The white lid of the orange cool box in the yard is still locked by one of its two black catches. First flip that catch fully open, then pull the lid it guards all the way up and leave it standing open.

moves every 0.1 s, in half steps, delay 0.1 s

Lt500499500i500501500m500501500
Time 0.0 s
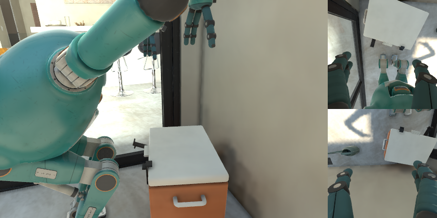C521 R528510413500600499470501595126t500425646i512574647m488574647e502486352 L485527503500600499530499405126t500575645i512426647m488426647e451489568

L500510496t500491500i500509500m500509500
L502524488500502500500t500488500i500512500m500512500
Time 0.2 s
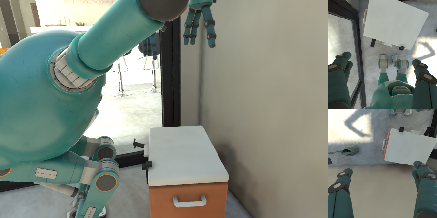C521 R528510413500600499470501595126t500425646i512574647m488574647e502486352 L485527503500600499530499405126t500575645i512426647m488426647e451489568

L504544478502504500500t500489500i500511500m500511500
L506562470502504500500t500491500i500511500m500511500
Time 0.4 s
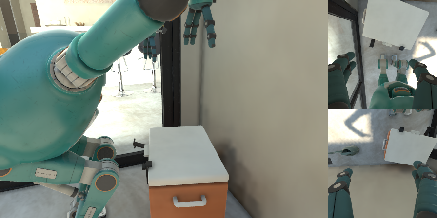C521 R528510413500600499470501595126t500425646i512574647m488574647e502486352 L485531502501600500529500404113t500566646i512436647m488436647e452489567

L506576464502506500500t500493500i500511500m500511500
L506586460502508500500t500494500i500511500m500511500e542524476
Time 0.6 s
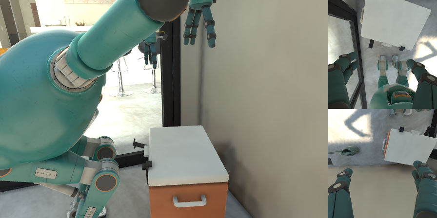C521 R528510413500600499470501595126t500425646i512574647m488574647e502486352 L486539498500600501527501404102t500561646i512441647m488441647e455491566

L506590458502506500500t500494500i500511500m500511500e546528470
L508590458502506500500t500494500i500511500m500511500e548532468
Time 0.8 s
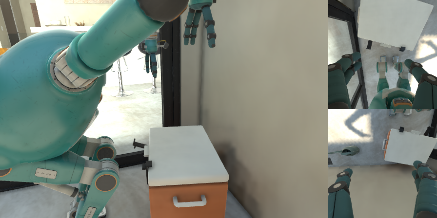C521 R528510413500600499470501595126t500425646i512574647m488574647e502486352 L487548493500600502524502403092t500557646i512448647m488448647e460494563

L508592458502508500500t500493500i500510500m500510500e550538464
L506592458502508500500t500492500i500504500m500504500e552540458
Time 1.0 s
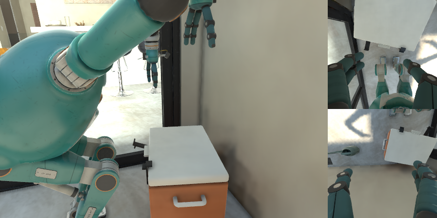C521 R528510413500600499470501595126t500425646i512574647m488574647e502486352 L488559489500600503522503403082t500554646i512454647m488454647e466498560

L506592458502506500500t500491500i500503500m500503500
L508590458502506500500t500498500i500501500m500501500
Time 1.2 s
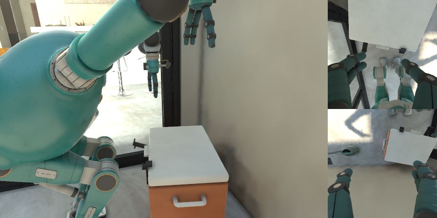C521 R528510413500600499470501595126t500425646i512574647m488574647e502486352 L488569484499600504519504402074t500549646i512457647m488457647e471502556

L506590458502506500500t500497499i500507499m500507499
L506592460504506500500t500499500i500501500m500501500
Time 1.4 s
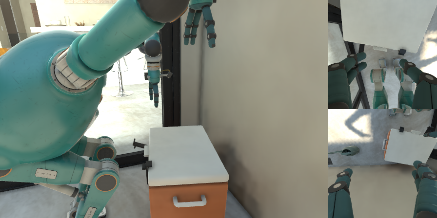C521 R528510413500600499470501595126t500425646i512574647m488574647e502486352 L489579479499600505517506402071t500546646i512458647m488458647e476508551

L508592460502508500500t500496500e534552446
L508592460502508500500t500496500i500501500m500501500e528552448
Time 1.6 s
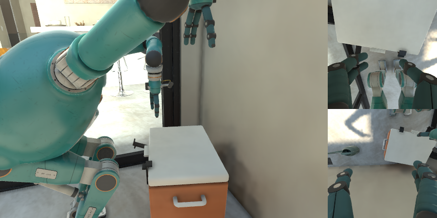C521 R528510413500600499470501595126t500425646i512574647m488574647e502486352 L490589475499600507515507401067t500545646i512461647m488461647e481514545

L506592460502506500500t500497500i500499500m500499500e524558448
L506594462502506500500e520562450
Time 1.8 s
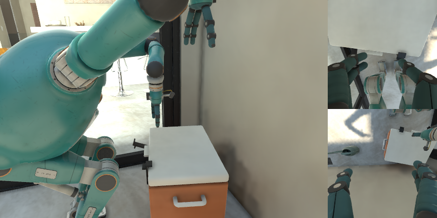C521 R528510413500600499470501595126t500425646i512574647m488574647e502486352 L491600471499600508512508401065t500543646i512460647m488460647e484520539

L508592464502508500500e516560450
L506590466502508498500
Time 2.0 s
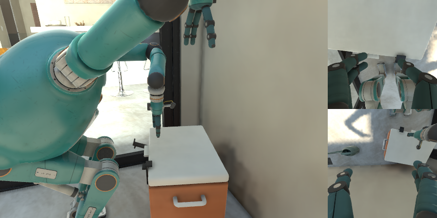C521 R528510413500600499470501595126t500425646i512574647m488574647e502486352 L492610466499600509509509401065t500542646i512460647m488460647e487527533

L504580470
L504568478500502500500
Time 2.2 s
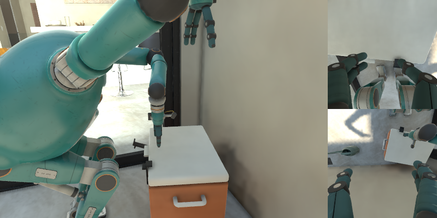C521 R528510413500600499470501595126t500425646i512574647m488574647e502486352 L492618464499599510507510401065t500542646i512460647m488460647e488534528

L504550484
L502534490
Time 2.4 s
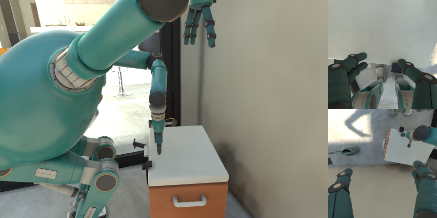C521 R528510413500600499470501595126t500425646i512574647m488574647e502486352 L493627461499599511506511401065t500542646i512460647m488460647e488539524

L500520494
hold
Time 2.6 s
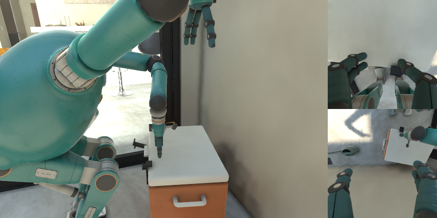C521 R528510413500600499470501595126t500425646i512574647m488574647e502486352 L493630460499599510506510401065t500542646i512460647m488460647e488542522

hold
L500502500
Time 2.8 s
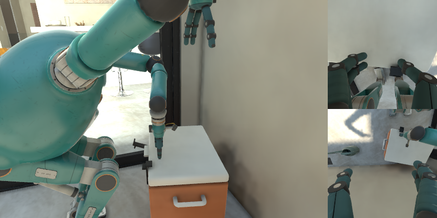C521 R528510413500600499470501595126t500425646i512574647m488574647e502486352 L493631459499599510506510401065t500542646i512460647m488460647e488543522

L494514498
L486526498
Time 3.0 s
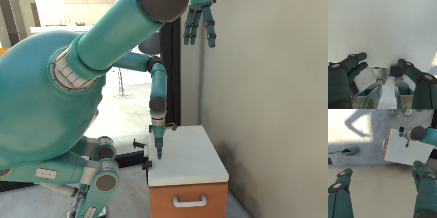C521 R528510413500600499470501595126t500425646i512574647m488574647e502486352 L493631459499599510506510401065t500542646i512460647m488460647e488543522

L484532498500498500500
L488530498
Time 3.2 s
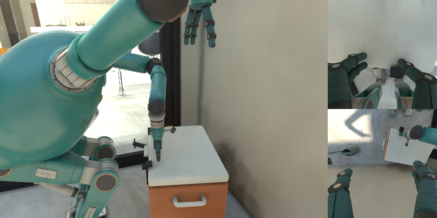C521 R528510413500600499470501595126t500425646i512574647m488574647e502486352 L491634459499599510506510401065t500542646i512460647m488460647e487545521

L486522498
L484514500
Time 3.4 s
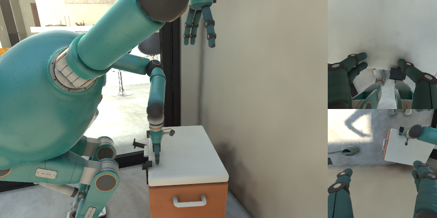C521 R528510413500600499470501595126t500425646i512574647m488574647e502486352 L490637459499599510507510401065t500542646i512460647m488460647e487547521

L482506500
L478504500
